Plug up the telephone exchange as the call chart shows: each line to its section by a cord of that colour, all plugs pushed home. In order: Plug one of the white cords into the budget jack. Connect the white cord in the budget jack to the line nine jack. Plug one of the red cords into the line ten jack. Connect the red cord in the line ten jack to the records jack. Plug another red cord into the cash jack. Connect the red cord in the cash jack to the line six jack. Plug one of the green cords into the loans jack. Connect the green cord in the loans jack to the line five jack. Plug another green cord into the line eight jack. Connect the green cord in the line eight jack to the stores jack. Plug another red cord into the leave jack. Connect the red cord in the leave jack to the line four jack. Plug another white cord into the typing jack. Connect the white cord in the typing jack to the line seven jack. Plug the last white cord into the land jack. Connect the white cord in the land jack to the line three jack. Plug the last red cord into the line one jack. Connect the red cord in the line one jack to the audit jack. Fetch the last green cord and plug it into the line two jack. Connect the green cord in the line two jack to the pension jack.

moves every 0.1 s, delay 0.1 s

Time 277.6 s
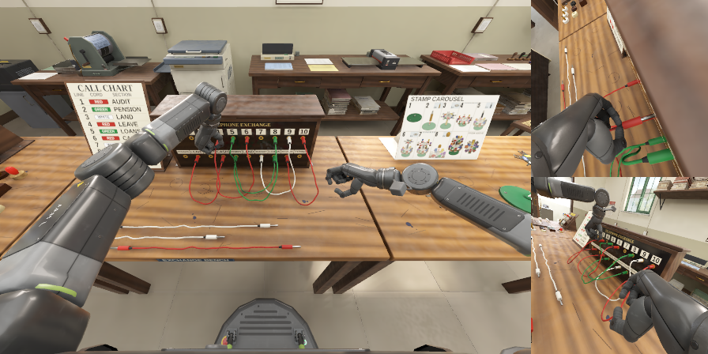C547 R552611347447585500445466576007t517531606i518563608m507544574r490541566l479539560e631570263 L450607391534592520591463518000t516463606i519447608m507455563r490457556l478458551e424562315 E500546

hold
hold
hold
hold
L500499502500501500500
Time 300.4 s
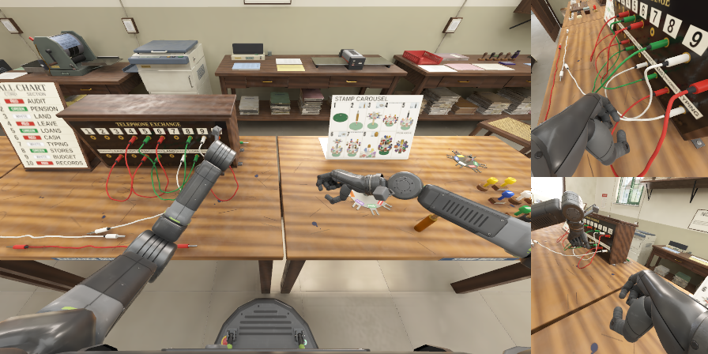C547 R544617343449586497448472581007t517531606i518563608m507544574r490541566l479539560e630571266 L448624367517588544598481501008t517470606i518437608m506457574r490460566l479461559e430614286 E500546

R482511493495503499500 L492491455502517501500e513534453
R479513492495503499500 L486491462505524503500e478521457
R476514491495504498500 L483492472507530505500
R475514490495504498500 L482493482508533505500
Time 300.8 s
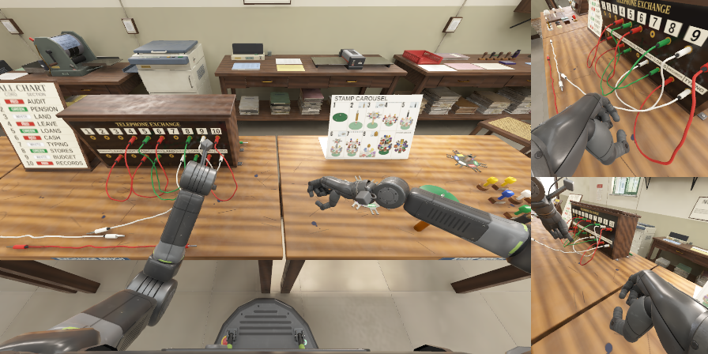C547 R535623340450586493452479585007t517531606i518563608m507544574r490541566l479539560e627573270 L444621352527587542594486469007t518469606i518437608m506457574r490460566l479461559e425624268 E500546

R477514491495504499500 L482493489509535504500
R477515490494503499500 L482493492510536504500e443489460
R478515491494504499500 L481493494511537505500
R478514492495504499500 L481493496511537505500
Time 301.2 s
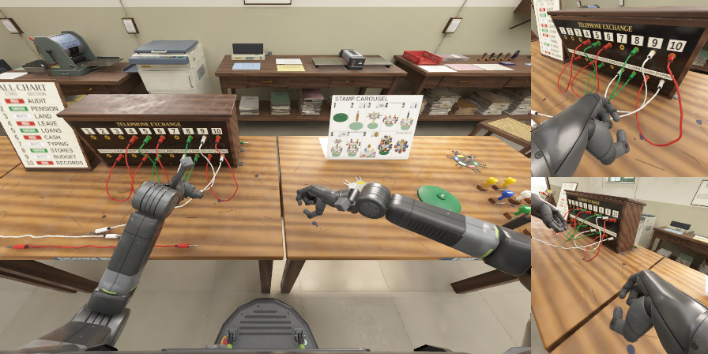C547 R527629336451586489456487589007t517531606i518563608m507544574r490541566l479539560e623579274 L438618348541584536567499425007t518469606i518437608m506457574r490460566l479461559e403620252 E500546

R478514492495504499500 L480494498511537504500
R479513492495503498500 L481494500511537504500
R482512493495503499500 L481494500510536504500e457460485
R485511494496503499500 L481494501510535504500e467464494
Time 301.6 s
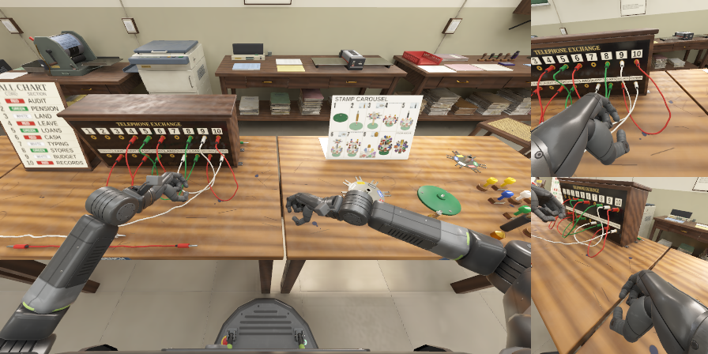C547 R518635333452586485460494592007t517531606i518563608m507544574r490541566l479539560e619586277 L431616346551583523519515403007t518469606i518437608m506457574r490460566l479461559e383605242 E500546

R487510494497502499500 L481494502510535504500e477471503
R489508495497502499500 L481494502510534504500e488482511
R490506496497502500500 L483493501510533504500
R492505497498502500500 L486493500510531503500
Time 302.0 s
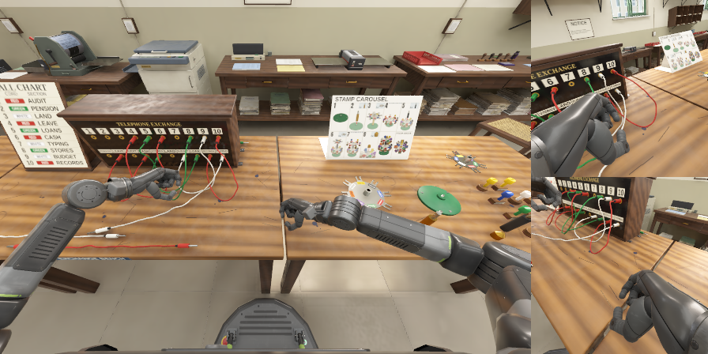C547 R513638330452586483463499593007t517531606i518563608m507544574r490541566l479539560e615591278 L423614346553584509471528409007t518469606i518437608m506457574r490460566l479461559e377597245 E500546

R494504497 L491494500508525502500
R496503498499500499500 L494496499505518502500
R498501499 L497497499503510502500
R500500499499500500500
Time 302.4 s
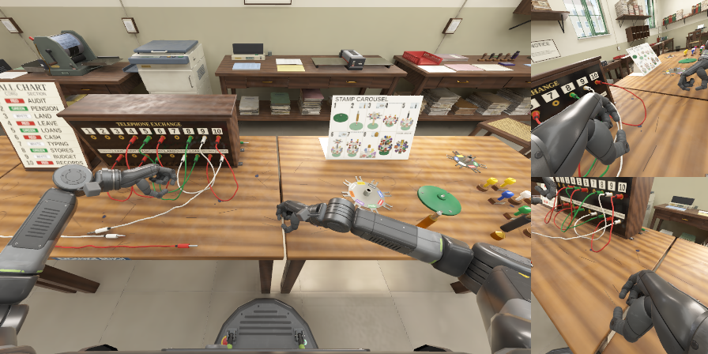C547 R511640329453586482464500593007t517531606i518563608m507544574r490541566l479539560e613593279 L420612345552585502447534423007t518469606i518437608m506457574r490460566l479461559e379597252 E500546

hold
hold
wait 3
L502500500
hold
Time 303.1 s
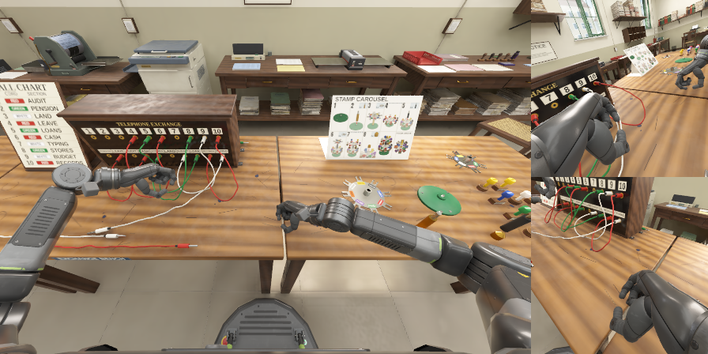C547 R511640329453586481464501593007t517531606i518563608m507544574r490541566l479539560e613593279 L420612345552585502446534423007t518469606i518437608m506457574r490460566l479461559e379597253 E500546

L502499500
hold
hold
L501499500
B500502500
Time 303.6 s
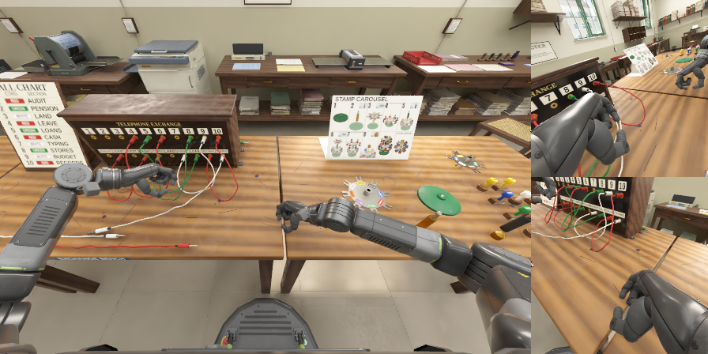C547 R511640329453586481464501593007t517531606i518563608m507544574r490541566l479539560e613593279 L420612345552585502446534423007t518469606i518437608m506457574r490460566l479461559e379597253 E500546

B500505500
B500511500
B500518500
B500525500
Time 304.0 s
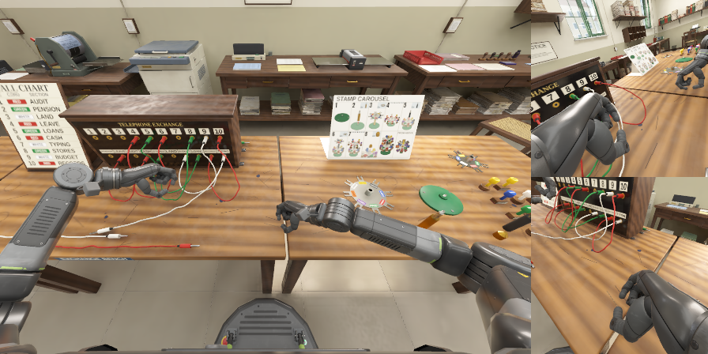C547 R511640329452586481464501593007t517531606i518563608m507544574r490541566l479539560e612593279 L420612346552586502446534423007t518469606i518437608m506457574r490460566l479461559e377597253 E500546

B500530500
B500536500
B501541500
B501546500
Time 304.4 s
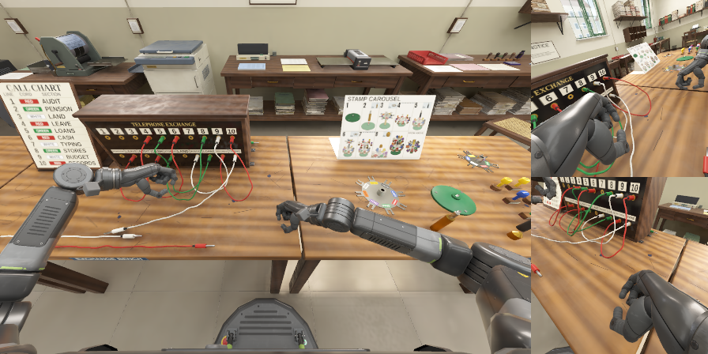C547 R511640329453586481464501593007t517531606i518563608m507544574r490541566l479539560e612593279 L420612346552585502446534423007t518469606i518437608m506457574r490460566l479461559e378597253 E500546

B500550500
B500554500
B500557500
B501560500
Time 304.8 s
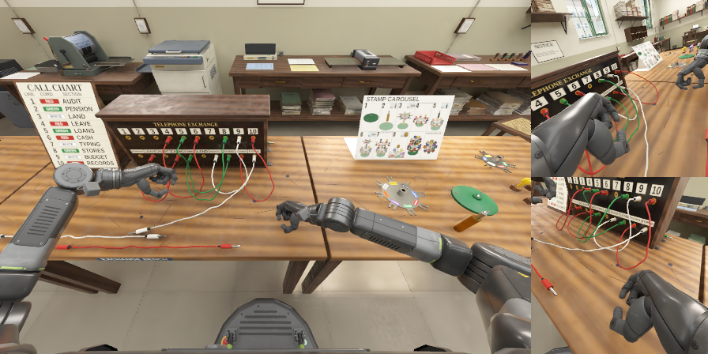C547 R511640329453586481464501593007t517531606i518563608m507544574r490541566l479539560e613593279 L420612346552585502446534423007t518469606i518437608m506457574r490460566l479461559e379597253 E500546

B501564500
B500565500
B500567500
B501567500
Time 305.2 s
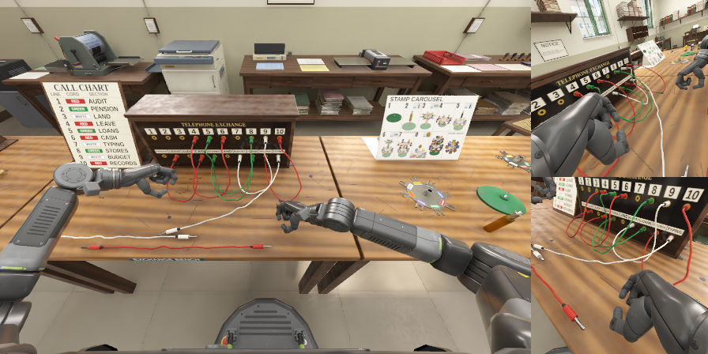C547 R511640329453586481464501593007t517531606i518563608m507544574r490541566l479539560e613593279 L420612345552585502446534423007t518469606i518437608m506457574r490460566l479461559e378597253 E500546

B501566500
B500566500
B500565500
B501562500
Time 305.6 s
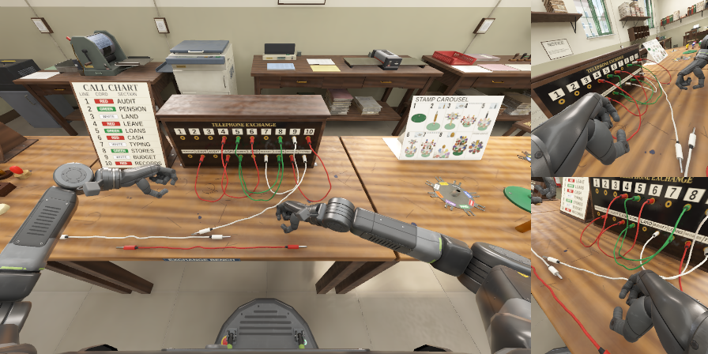C547 R511640329453586481464501593007t517531606i518563608m507544574r490541566l479539560e613593279 L420612346552585502446534423007t518469606i518437608m506457574r490460566l479461559e379597253 E500546

B501560500
B500557500
B500554500
B500549501
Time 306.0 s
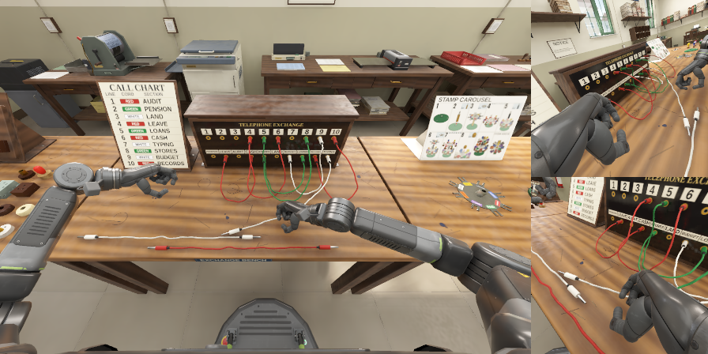C547 R512640329453586481464501593007t517531606i518563608m507544574r490541566l479539560e614593279 L421612346552585502446534423007t518469606i518437608m506457574r490460566l479461559e380597253 E500546

B500546501
B500541500
B501535499
B501529500
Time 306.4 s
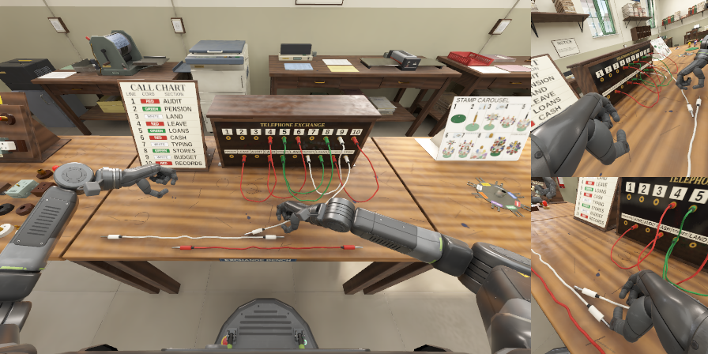C547 R512640329453586481464501593007t517531606i518563608m507544574r490541566l479539560e614593279 L421612346552585502446534423007t518469606i518437608m506457574r490460566l479461559e380597253 E500546

B500524500
B500518500
B500511500
B500505500
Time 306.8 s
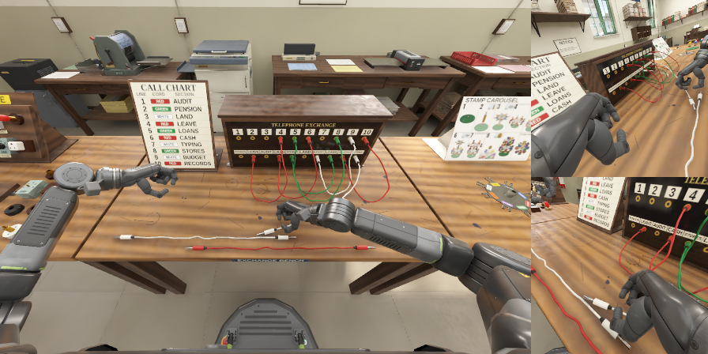C547 R512640329453586481464501593007t517531606i518563608m507544574r490541566l479539560e614593279 L421612346552585502446534423007t518469606i518437608m506457574r490460566l479461559e380597253 E500546

hold
hold
hold
hold
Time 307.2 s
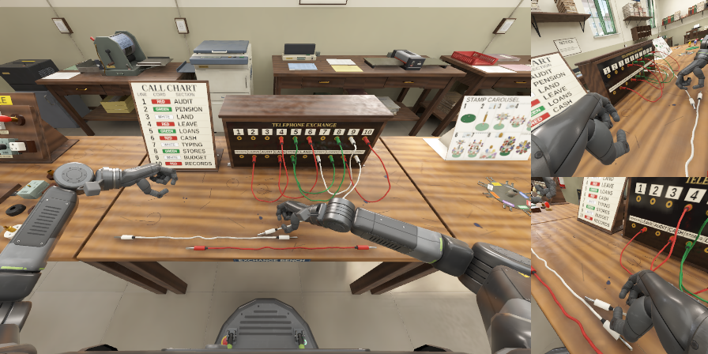C547 R511640329453586481464501593007t517531606i518563608m507544574r490541566l479539560e613593279 L420612346552585502446534423007t518469606i518437608m506457574r490460566l479461559e378597253 E500546

R505502498500502500500
R511504497501504500500
R513505496501504500500
R510504497500503500500
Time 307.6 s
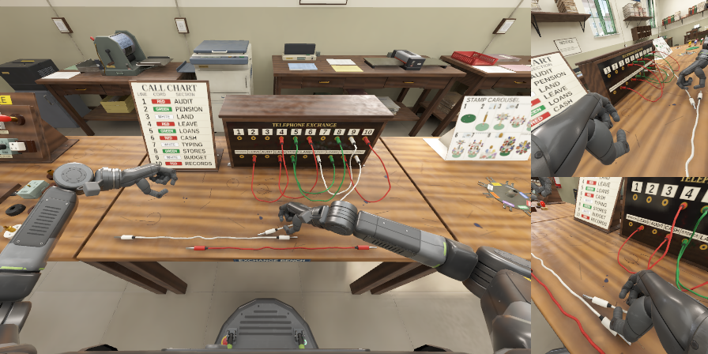C547 R514642328452586484468500595007t517531606i518563608m507544574r490541566l479539560e615593276 L420612346552585502446534423007t518469606i518437608m506457574r490460566l479461559e379597253 E500546

R506502498500502500500
L501499500
hold
hold
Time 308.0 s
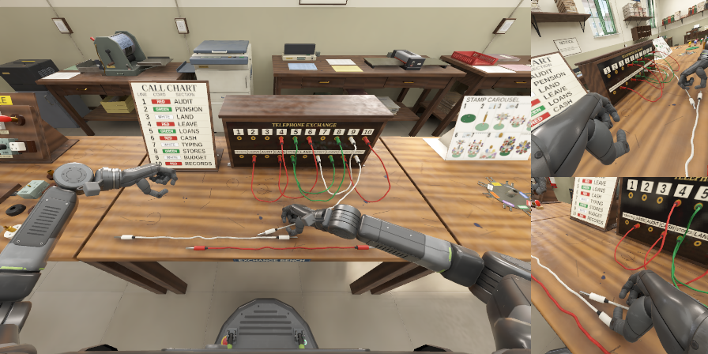C547 R516642328452586485469500595007t517531606i518563608m507544574r490541566l479539560e616593274 L420612346552585502446534423007t518469606i518437608m506457574r490460566l479461559e379597253 E500546

R490502499
R480506498
R474508497
R474509497
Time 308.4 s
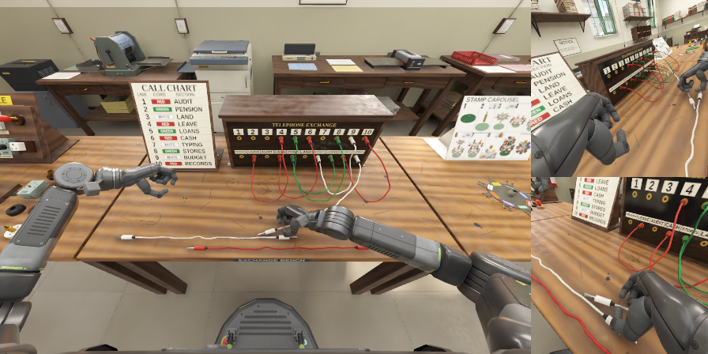C547 R509644327452586484469500595007t517531606i518563608m507544574r490541566l479539560e611598276 L420612346552585502446534423007t518469606i518437608m506457574r490460566l479461559e379597253 E500546

R482510498
R492511500
R497509504500500501500
R498506509
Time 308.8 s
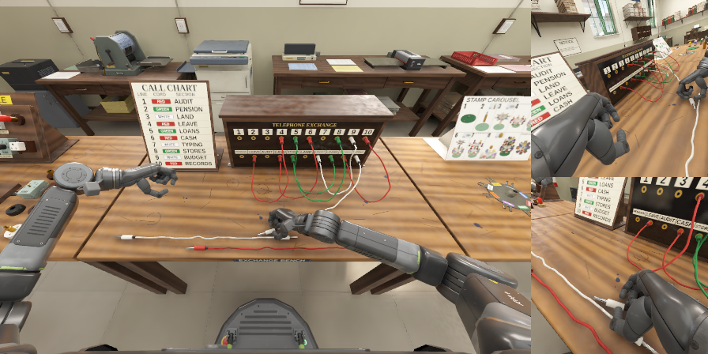C547 R504649328452586484469500595007t517531606i518563608m507544574r490541566l479539560e606603277 L420612346552585502446534423007t518469606i518437608m506457574r490460566l479461559e379597253 E500546

R496501514
R496500516
R496499518
R496499516
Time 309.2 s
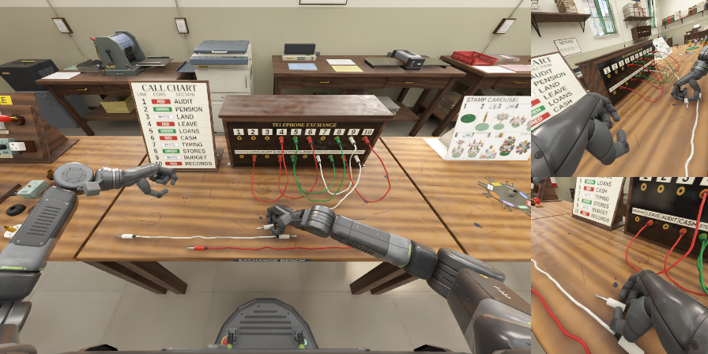C547 R502649334451586484469500595008t517531606i518563608m507544574r490541566l479539560e603603281 L420612346552585502446534423007t518469606i518437608m506457574r490460566l479461559e379597253 E500546

hold
R501498499
R504492494e506495499
R509486493
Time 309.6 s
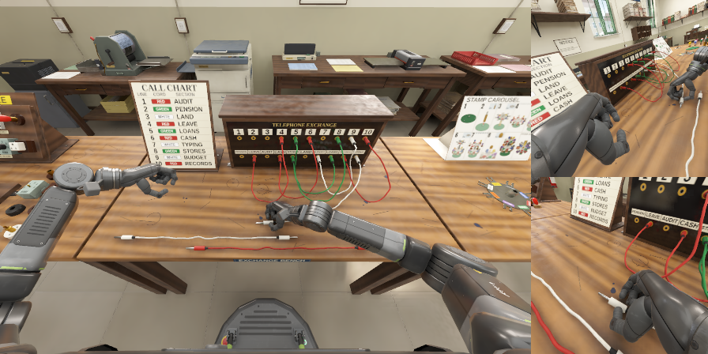C547 R501648335451586484469500595008t517531606i518563608m507544574r490541566l479539560e602602282 L420612346552585502446534423007t518469606i518437608m506457574r490460566l479461559e379597253 E500546

R520484495
R530487497
R530490499
R523493499
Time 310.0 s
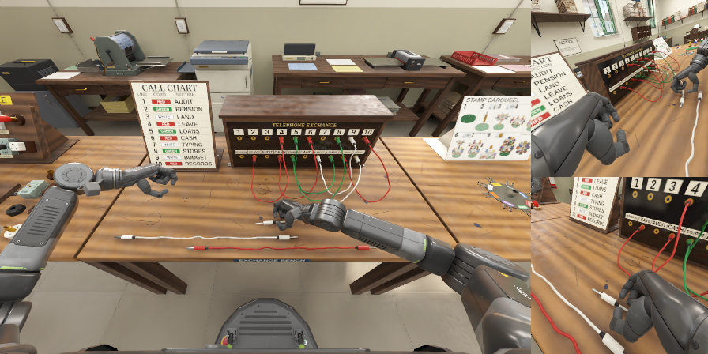C547 R511643334451586485469500595008t517531606i518563608m507544574r490541566l479539560e611596279 L420612346552585502446534423007t518469606i518437608m506457574r490460566l479461559e379597253 E500546

R513496499
hold
hold
hold
R492505501500507500500
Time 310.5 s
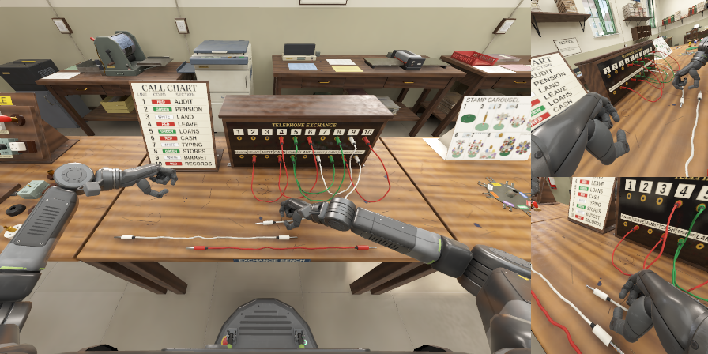C547 R514642334451586484469500595008t517531606i518563608m507544574r490541566l479539560e613594278 L420612346552585502446534423007t518469606i518437608m506457574r490460566l479461559e379597253 E500546

R485511503500514499500
R483514503500516499500
R487515503500513500500
R493516501500508500500
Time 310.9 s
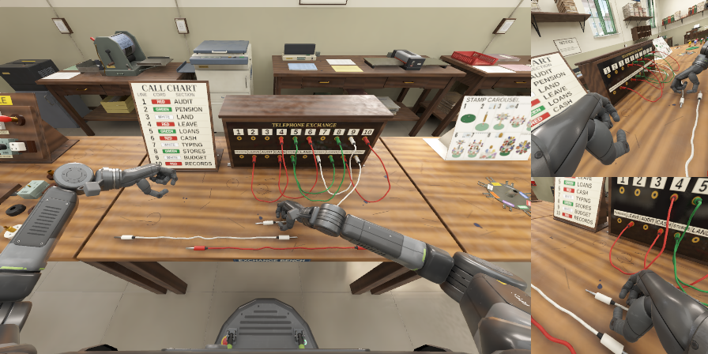C547 R509647335450586493486500599008t517531606i518563608m507544574r490541566l479539560e605605276 L420612346552585502446534423007t518469606i518437608m506457574r490460566l479461559e379597253 E500546

R498515500
R500508500
hold
hold
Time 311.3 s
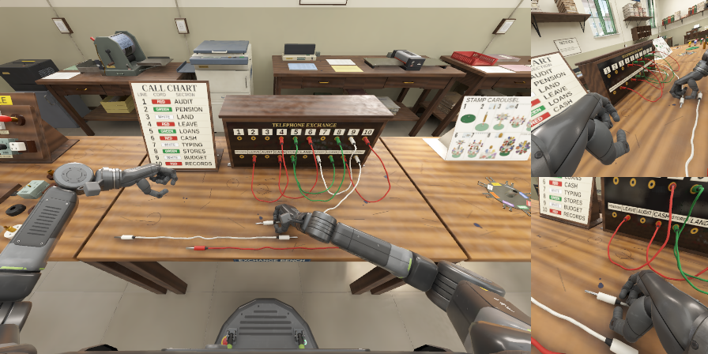C547 R507651336450586495491500600007t518531606i518563607m507544574r490541566l479539560e603607274 L420612346552585502446534423007t518469606i518437608m506457574r490460566l479461559e379597253 E500546

Rt500503500i500498500
Rt500505500i500495500
hold
Ri500496500
Ri500496501
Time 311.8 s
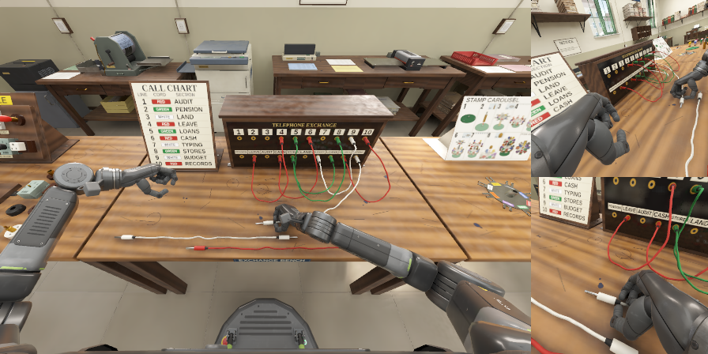C547 R507651336450586495491500600001t518535606i518558607m507544574r490541566l479539560e603607274 L420612346552585502446534423007t518469606i518437608m506457574r490460566l479461559e379597253 E500546

Rt499501501i500496501
Rt499502501i500496501
Rt500503500i500499500
Rt500502498i501497498
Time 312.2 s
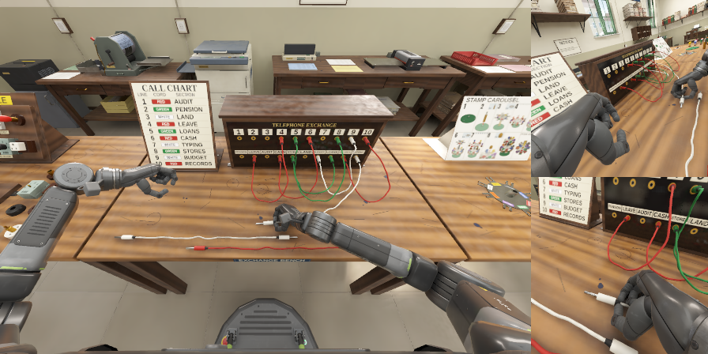C547 R507651336450586495491500600000t518536607i519555608m507544574r490541566l479539560e603607274 L420612346552585502446534423007t518469606i518437608m506457574r490460566l479461559e379597253 E500546

Rt500506496i501493496m500500497r500500497l500500498
Rt501508495i502491495
R501498499m500500497r500500497l501500497e502496503
R501494499m500500497r500500497
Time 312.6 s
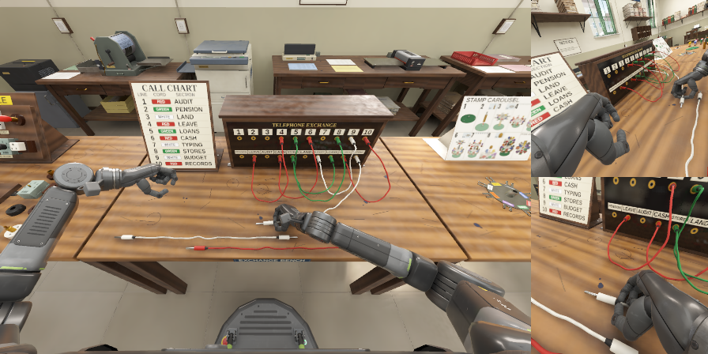C547 R507651336450586495491500600000t518537605i520554607m507544571r490541563l479539558e603607275 L420612346552585502446534423007t518469606i518437608m506457574r490460566l479461559e379597253 E500546

R501488500t500506497i500493497m500500497r500500497l501501497
R501483500t499504498i499496498m500500497r500500497
R501477500t500503499i500496499m500500497r500500497l500500498
R501475500m500500497l500500498
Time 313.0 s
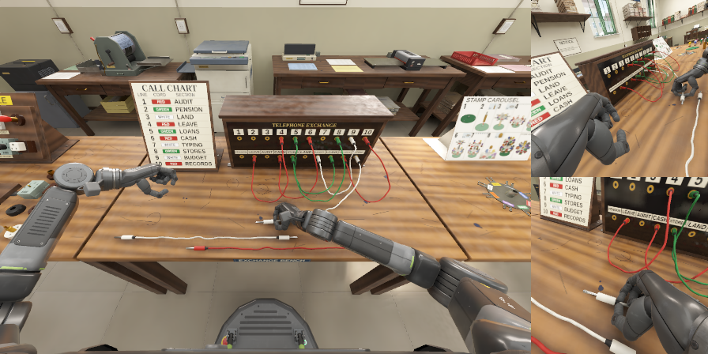C547 R507646336450586495491500600000t518537606i519554608m507544567r490541560l479540554e604605276 L420612346552585502446534423007t518469606i518437608m506457574r490460566l479461559e379597253 E500546

R501482500r499501498
Rt500504498m500501498l500501499
hold
hold
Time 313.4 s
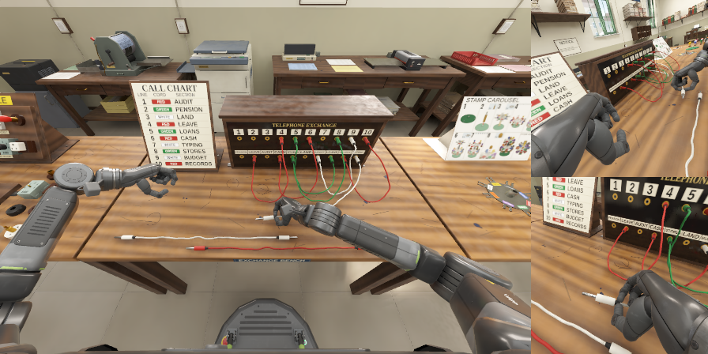C547 R507641336450586495491500600000t518536606i520554608m507544564r490541558l479540553e605603278 L420612346552585502446534423007t518469606i518437608m506457574r490460566l479461559e379597253 E500546

R505490498498506501500t500506497i500494496r500501499l500501499 L503499500
R510479497496514501500 L506499500
R517467495493522501500t500507497m500500499r500501499 L509498499
R521460495491528502500i502493496r500501499e497498507 L511498499
